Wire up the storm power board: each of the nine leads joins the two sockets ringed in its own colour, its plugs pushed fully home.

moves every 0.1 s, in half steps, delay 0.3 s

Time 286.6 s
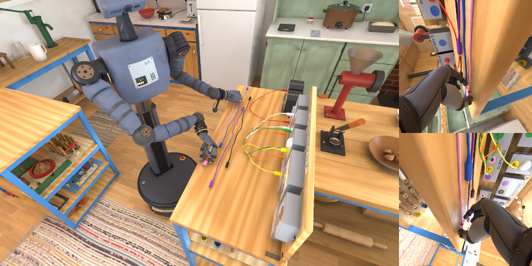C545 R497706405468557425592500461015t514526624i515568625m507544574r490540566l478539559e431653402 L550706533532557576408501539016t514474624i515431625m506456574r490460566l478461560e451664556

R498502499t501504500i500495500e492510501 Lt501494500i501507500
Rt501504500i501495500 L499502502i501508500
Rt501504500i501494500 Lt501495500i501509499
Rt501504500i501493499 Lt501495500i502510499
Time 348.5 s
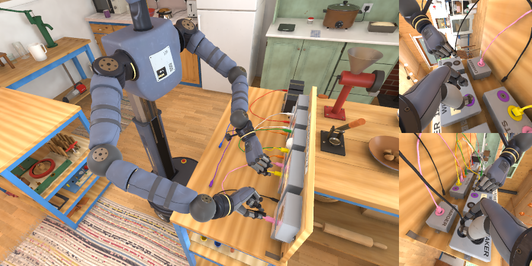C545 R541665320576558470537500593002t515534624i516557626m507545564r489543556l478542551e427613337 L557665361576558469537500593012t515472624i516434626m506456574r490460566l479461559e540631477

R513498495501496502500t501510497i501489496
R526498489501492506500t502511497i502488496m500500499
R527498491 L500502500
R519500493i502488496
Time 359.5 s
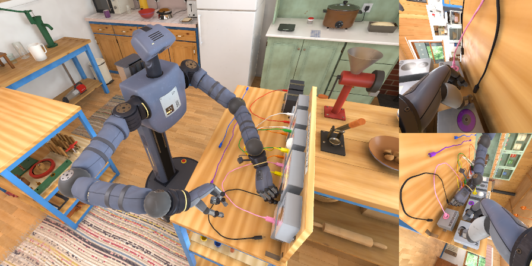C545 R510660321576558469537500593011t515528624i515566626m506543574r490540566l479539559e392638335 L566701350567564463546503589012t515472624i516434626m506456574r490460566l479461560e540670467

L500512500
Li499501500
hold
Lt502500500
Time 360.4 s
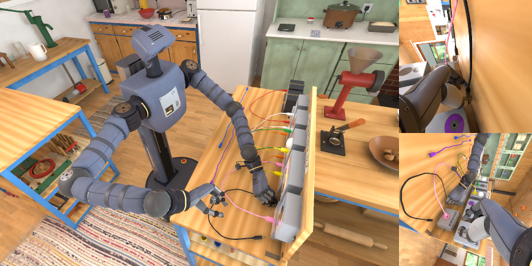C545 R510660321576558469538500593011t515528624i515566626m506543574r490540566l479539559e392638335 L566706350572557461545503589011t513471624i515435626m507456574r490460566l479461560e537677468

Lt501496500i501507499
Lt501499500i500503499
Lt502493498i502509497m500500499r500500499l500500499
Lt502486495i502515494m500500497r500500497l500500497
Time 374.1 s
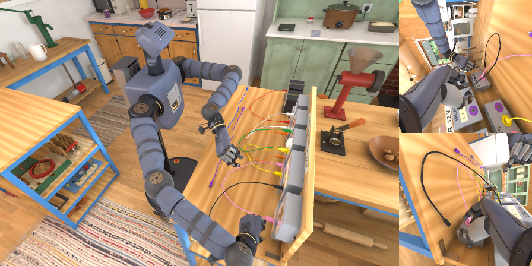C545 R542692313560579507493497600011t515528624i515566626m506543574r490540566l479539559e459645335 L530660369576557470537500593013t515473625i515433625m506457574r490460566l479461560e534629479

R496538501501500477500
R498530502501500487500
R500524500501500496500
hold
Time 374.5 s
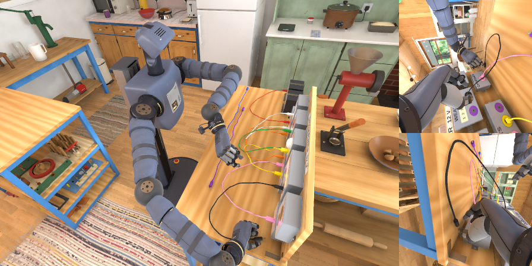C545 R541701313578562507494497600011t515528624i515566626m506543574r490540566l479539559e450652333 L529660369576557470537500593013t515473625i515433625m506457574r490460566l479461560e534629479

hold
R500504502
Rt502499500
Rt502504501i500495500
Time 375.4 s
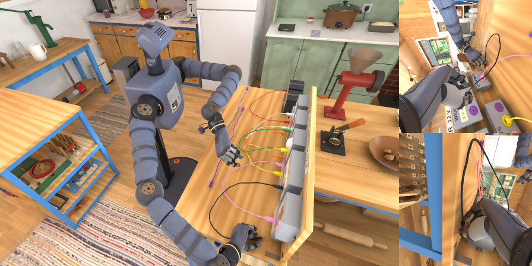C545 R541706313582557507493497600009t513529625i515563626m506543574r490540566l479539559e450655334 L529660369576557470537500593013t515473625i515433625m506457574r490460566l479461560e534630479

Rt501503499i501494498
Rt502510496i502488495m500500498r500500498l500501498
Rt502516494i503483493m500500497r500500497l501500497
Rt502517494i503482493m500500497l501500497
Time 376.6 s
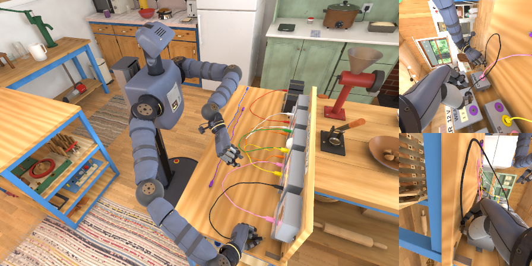C545 R541706313581558507493497600000t514535624i516557626m506544568r490540560l479539554e450655334 L530660369576557470537500593013t515473625i515433625m506457574r490460566l479461560e534629479

R493418541500502500500m500501498r499501499l500501499 L531506538500492500500
R488434562500504500500 L534508539500490500500
R483444578500504498500t502510497i502491497r500502499l500501499 L534508539500490500500e513496532
R482448582500504498500t502512496i502489496 L529506538500492500500
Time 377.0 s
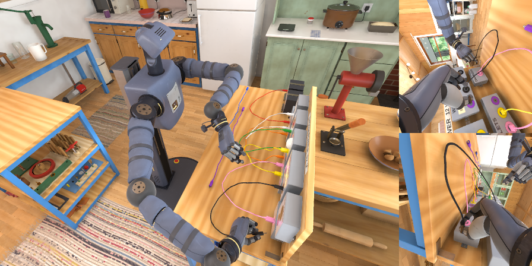C545 R540691314581558507493497600001t514534624i516557626m506544564r490541557l479540552e444649331 L534661374577557473533500594013t515473625i515433625m506457574r490460566l479461560e537630484

R482448584500504500500t502514496i502488496 L529504536500492500500
R484450582500504500500t501512496i501489496 L528506535500492500500
R486454575500504500500t501508498i501493498 L526506531500492500500
R487458567500504500500i501491497 L522506526500494500500
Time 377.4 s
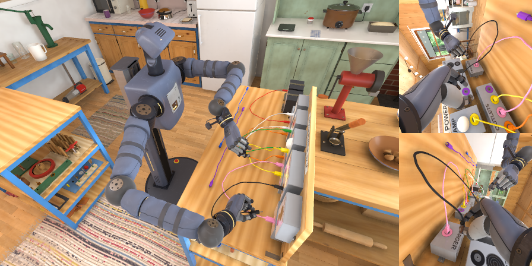C545 R537678329582558504497498600001t514534624i516557625m506545563r490543556l478541551e428643330 L541663383579557478527500596013t515473625i515433625m506457574r490460566l479461560e540630491

R488464556i501492498 L519504522500494500500
R490472545500502500500 L517504519
R496484526 L511502512
R498494509 L503500503500498500500
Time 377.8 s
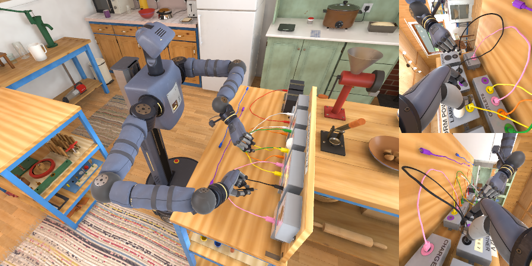C545 R534668345582558500501499600001t514534624i516558626m506545563r490543556l478542551e419639331 L547664390580557482522500598013t515473625i515433625m506457574r490460566l479461560e542632497

hold
hold
hold
R500496502e500492500 L500496502e500492500
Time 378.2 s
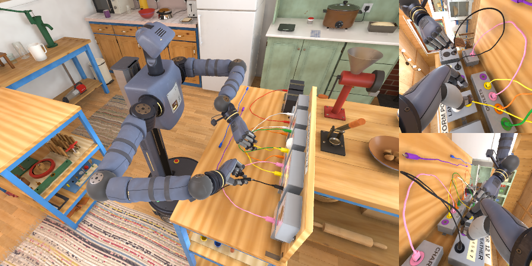C545 R533664351581558499502499600001t514534624i516558626m506545563r490543556l478542551e417638331 L549664393580557484519500598013t515473625i515433625m506457574r490460566l479461560e543632499

R500488502e500484500 L500486502e500482500
R500476500e500474500 L500474502e500474500
R500464500e500464500 L498466500e500466500
R500454500e500456500 L498456500e500456500
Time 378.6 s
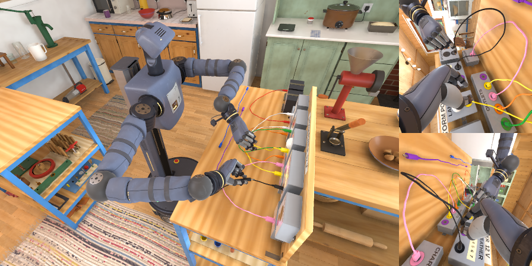C545 R533664351582558499502499600001t514534624i516558626m506545563r490543556l478542551e417637331 L549664392580557484519500598013t515473625i515433625m506457574r490460566l479461560e543631499

R500448502e500454500 L498448500e500450500
R500444502e500454500 L500442502e500448500
R498446500e500454500 L500446500e500450500
R498452500e498454500 L500454500e500454500
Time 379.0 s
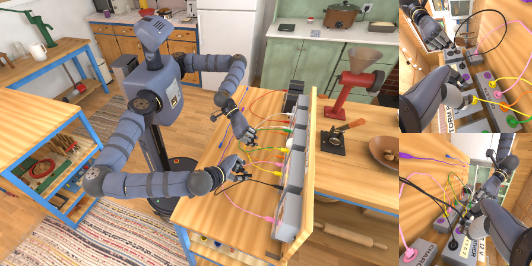C545 R533657351582558499502499600001t514534624i516558626m506545563r490543556l478542551e417630331 L549657392580557484519500598013t515473625i515433625m506457574r490460566l479461560e543624499

R500458500e500454500 L500458500e500458500
R500454500e500454500 L500456502e500456500
R500454500e500454500 L500454502e500454500
R500454502e500454500 L500456500e500454500
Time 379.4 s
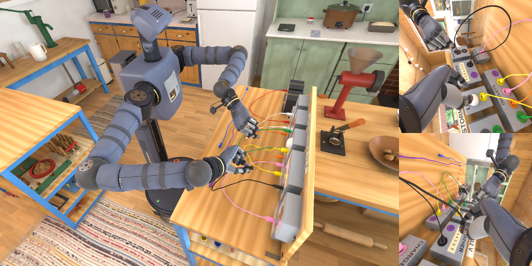C545 R532645351581558499502499600001t514534624i516558626m506545563r490543556l478542551e417620331 L549645392580557484519500598013t515473625i515433625m506457574r490460566l479461560e543613499

R500456502e500454500 L500458500e500456500
R500456500e500454500 L500456500e500456500
R500454500e500454500 L500454500e500454500
R500454500e500456500 L500452500e500454500
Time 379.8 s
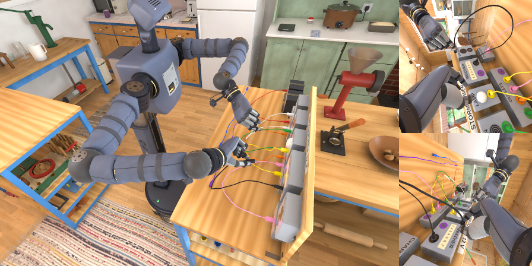C545 R533635351582558499502499600001t514534624i516558626m506545563r490543556l478542551e417610331 L549635392580557484519500598013t515473625i515433625m506457574r490460566l479461560e543603499

R500456502e500458500 L498456502e500456500
R500458500e500458500 L498456502e500458500
R500458500e498456500 L500458500e500458500
R498464500e498456500 L500464500e500460500
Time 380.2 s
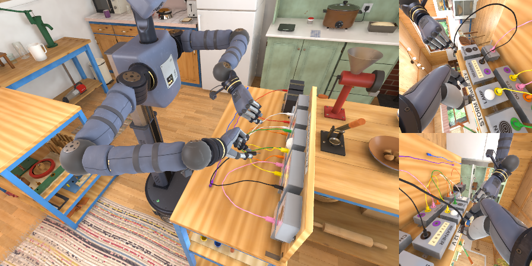C545 R533625351582558499502499600001t514534624i516558626m506545563r490543556l478542551e417600331 L549625392580557484519500598013t515473625i515433625m506457574r490460566l479461560e543593499

R498474500e498462500 L500476500e500468500
R500486500e500478500 L500486500
hold
hold
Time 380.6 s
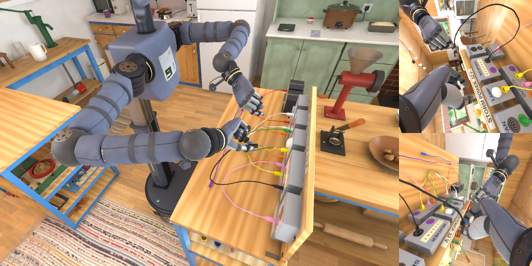C545 R533617351582558499502499600001t514534624i516558626m506545563r490543556l478542551e417590331 L549617392580557484519500598013t515473625i515433625m506457574r490460566l479461560e543584499

hold
hold
hold
B500500498
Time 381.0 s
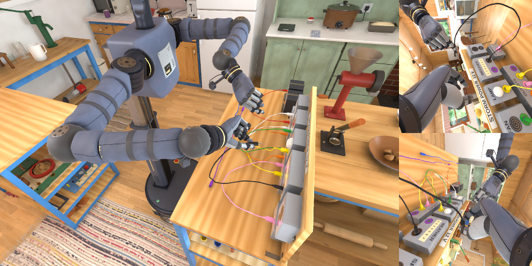C545 R533615351581558499502499600001t514534624i516558626m506545563r490543556l478542551e417588331 L549615392580557484519500598013t515473625i515433625m506457574r490460566l479461560e543582499

R500498502 B500500488
B500500470
R495498497 B500500453
L495498495 B500500441
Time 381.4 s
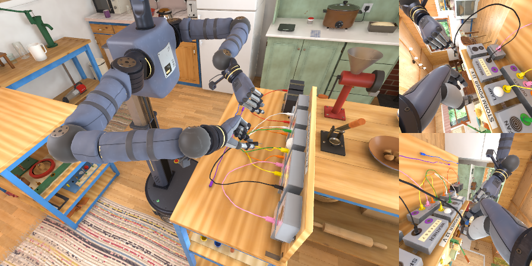C545 R532615351582558499502499600001t514534624i516558626m506545563r490543556l478542551e417588331 L549615392580557484519500598013t515473625i515433625m506457574r490460566l479461560e543582499

L492498496 B500500436
L495498498 B500500436
B500500443
B500500455
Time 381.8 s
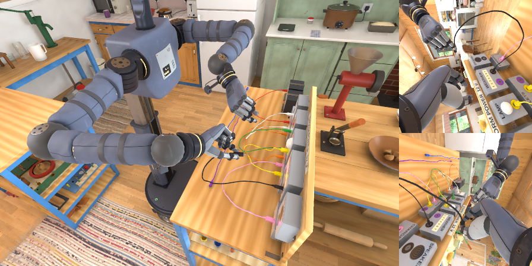C545 R517615339581558489514499599001t514535624i516558626m506545563r490543556l478542551e400588334 L539615378578557474531501595013t515473625i515433625m506457574r490460566l479461560e545582485

L505500504 B500500472
R504500502 L505500504 B500500489
R507500503 L505500504
hold
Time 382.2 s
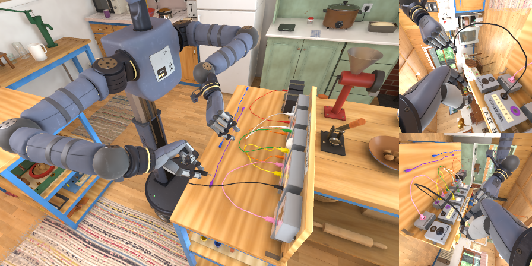C545 R492615326578558476531499595001t514535624i516558626m506545563r490543556l478542551e377588341 L520615361572557461547500588013t515473625i515433625m506457574r490460566l479461560e546582464

hold
hold
hold
hold
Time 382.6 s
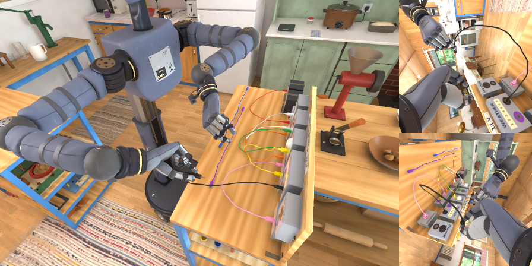C545 R490615325577558474533499594001t514535624i516558626m506545563r490543556l478542551e374588342 L519615359572557460549500587013t515473625i515433625m506457574r490460566l479461560e546582463

R517524501 L511526507500498500500
R537552503500502500500 L523552512500496500500
R552574506 L534574514500494500500
R559582504498502501500 L540584516500494500500
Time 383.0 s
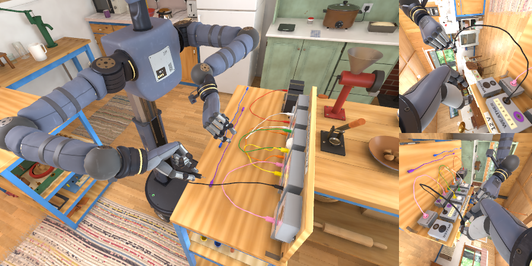C545 R490615325577558474533499595001t514535624i516558626m506545563r490543556l478542551e375588342 L519615359572557460549500587013t515473625i515433625m506457574r490460566l479461560e546582463

R560586503497504499500t502508498i502490497 L539590518500494500500e508554521
R560586506t502510497i502489496 L537590520500492500500e506552522
R558586507500504500500t502512496i502487495 L536590521500492500500e503554521
R559588504500504500500t502514495i502486494 L539590518500492500500e502554522
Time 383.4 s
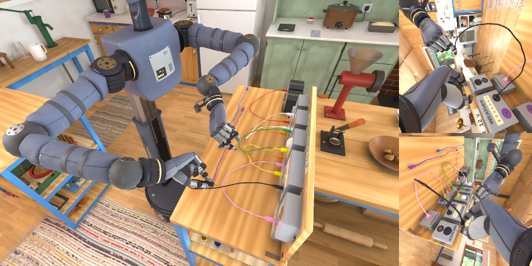C545 R500629326577558473534499594001t514535624i516558626m506545563r490543556l478542551e383592338 L525629362573557463545500589013t515473625i515433625m506457574r490460566l479461560e548592466

R564584501t502516495i502485494 L548586513500494500500e500548519
R569578498497502499500t503517494i503483493 L554580507500494500500
R574560488 L562560495
R575540478 L568536480
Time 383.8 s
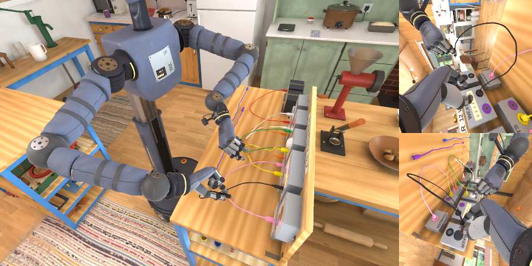C545 R513648327576558471536499593001t515534624i516557625m506545563r490543556l478542551e395600335 L533649367575557467540500592013t515473625i515433625m506457574r490460566l479461560e549603471

R569524475500502500500t502517494 L565520477
R559516478 L555514479500500500500
R545510482 L541510482
R534508487t502514496i502486495 L529506487
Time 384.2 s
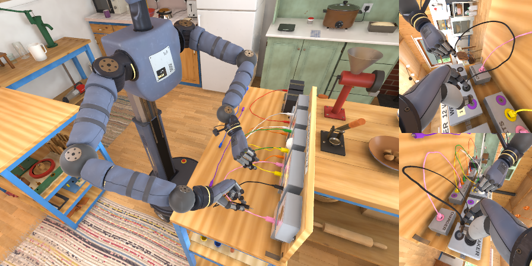C545 R529662324576557470537500593001t515535624i516557625m506545563r490543556l478542551e412610336 L547662366576557469537500593013t515473625i515433625m506457574r490460566l479461560e548610474

R516504492t502509498i502491497 L516502495
R504500500t501507498i501493497 L504500500e501492497
hold
hold
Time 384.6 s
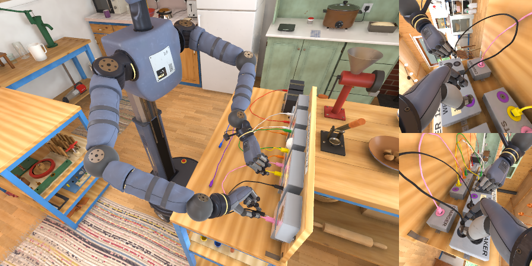C545 R540665320576557469537500593001t515535624i516557625m506545563r490543556l478542551e425614337 L556665362576557470537500593013t515473625i515433625m506457574r490460566l479461560e547610472

hold
hold
R514500496501504506500t502511497i502490497
R525498492503506510500
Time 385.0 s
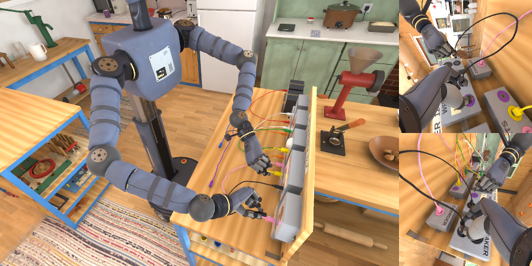C545 R540665320576557469537500593002t515534624i516557625m506545563r490543556l478542551e426614338 L557665361576557469537500593013t515473625i515433625m506457574r490460566l479461560e548609472

R526496493504504507500t502513496i502488496
R517500494t501511496i501489496
R514500496t501511497
R511500496
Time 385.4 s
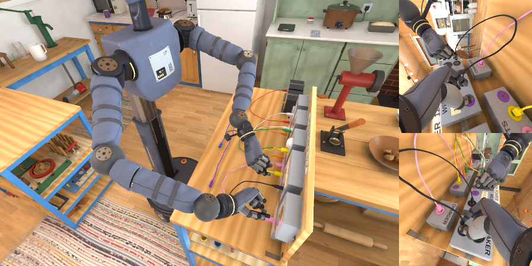C545 R544665319573561468540500592001t515535624i517557625m506545563r490543556l478542551e430613338 L557665361576557469537500593013t515473625i515433625m506457574r490460566l479461560e548609472

R513500494
R513500494
R511498496t502512496i502488496
Rt501515495i502486495
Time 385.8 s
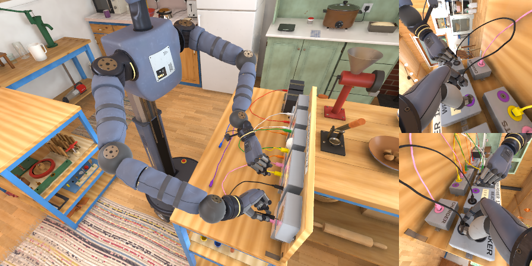C545 R546665318572562469540500592001t515534624i516557625m506545563r490543556l478542551e434613339 L557665361576557469537500593013t515473625i515433625m506457574r490460566l479461560e548609472

Rt501517494i503484494
Rt501519493i503481492
Rt502524490i505476489
R511498496t502528487i505472486
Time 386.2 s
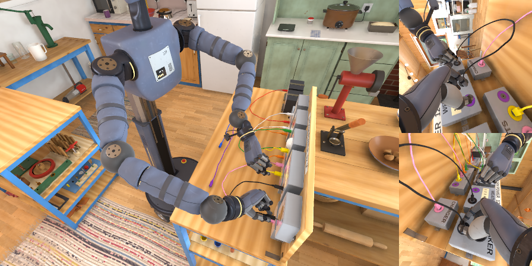C545 R547665317572562469540500592001t516535624i516557625m506545563r490543556l478542551e436613340 L557665362576557469537500593013t515473625i515433625m506457574r490460566l479461560e548609472

R515498493t502529487i506472486
R516498492
R517498494i505471485
R516498492
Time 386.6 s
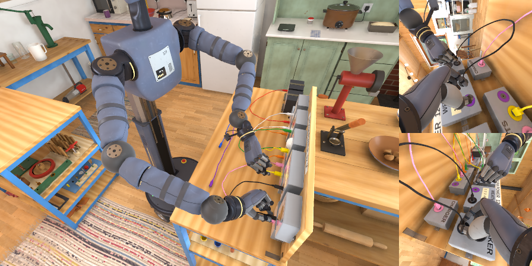C545 R548665317572562469540500592000t515536624i516557625m506545563r490543556l478542551e436613340 L557665362576557469537500593013t515473625i515433625m506457574r490460566l479461560e548609472

hold
hold
R515498493
hold
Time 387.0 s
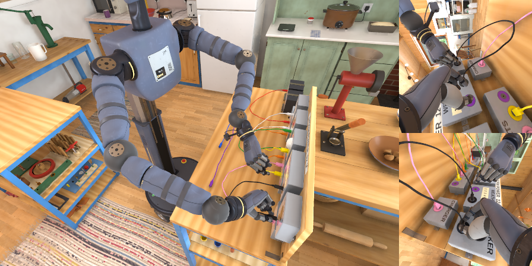C545 R548665317572562469540500592000t516536624i517557625m506545563r490543556l478542551e438613341 L556664362576557469537500593013t515473625i515433625m506457574r490460566l479461560e548609472

R518498491
R520500490
R520498490
hold
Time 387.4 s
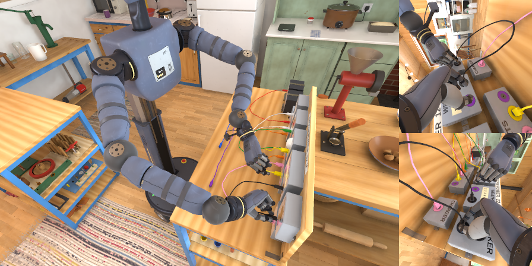C545 R549665317572562469540500592000t516536624i517557625m506545563r490543556l478542551e438613340 L556665362576557469537500593013t515473625i515433625m506457574r490460566l479461560e548609472

hold
hold
hold
hold
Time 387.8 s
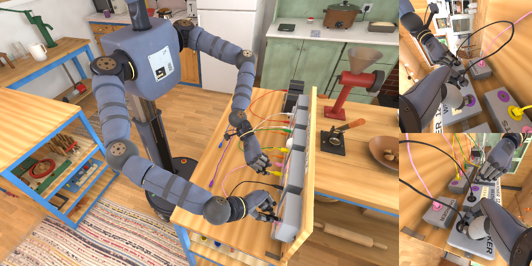C545 R549665316572562469540500592000t517536624i517557625m506545563r490543556l478542551e440613341 L556665362576557469537500593013t515473625i515433625m506457574r490460566l479461560e548609472

hold
R510500497
R503500498
R500500500
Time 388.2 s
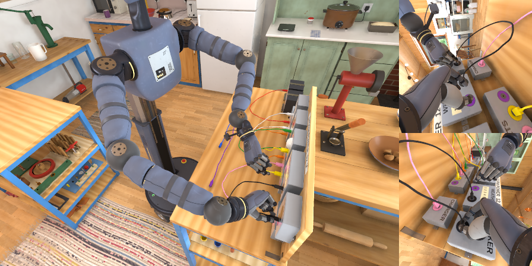C545 R550665316572562469540500592000t517536624i517557625m506545563r490543556l478542551e440613341 L556665362576557469537500593013t515473625i515433625m506457574r490460566l479461560e548609472

R497500502
R497500502
Rt503525489i504474488
Rt503517494i503482493m500501499r499500499
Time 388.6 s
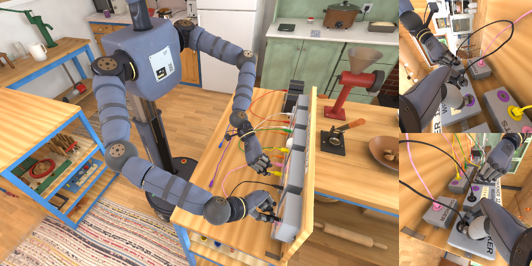C545 R549665317572562469540500592000t516536624i517557625m506545563r490543556l478542551e438613340 L557665362576557470537500593013t515473625i515433625m506457574r490460566l479461560e548609472

Rt502512496i502486495
Rt502509497i501489496
Rt500504499i499496499m500499500r501500500
Rt499500500i500501500m500499501
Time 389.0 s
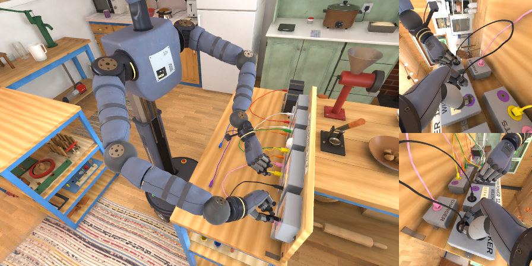C545 R549665317572561468540500592001t515536624i518557626m506545563r490543556l478542551e438613340 L557665362576557470537500593013t515473625i515433625m506457574r490460566l479461560e548609472

Rt500499500i500502500
Rt501498499i500503499
Rt500496499i499503499
Rt500494500i499506500m500500502r499499502l500499504
Rt500496501i499505500m500499507r499498506l500499503
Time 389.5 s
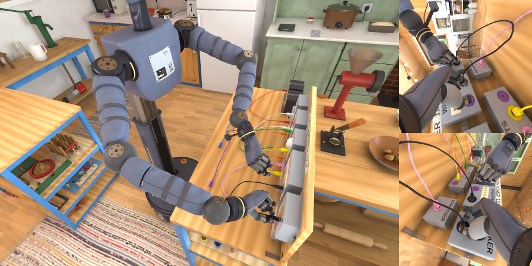C545 R549665317572561468540500592004t515533624i517560626m506545563r491543556l478542551e438613340 L557665361576557469537500593013t515473625i515433625m506457574r490460566l479461560e548609472

R497498502i499503500m500499505r500499504l501498505 L497498502
R476492510r500497504l500500503 L472492512
R454488521500502500500m500499504r500498504l500500503 L449488528500498500500
R438490533501510502500l500500502 L445490556499490503500
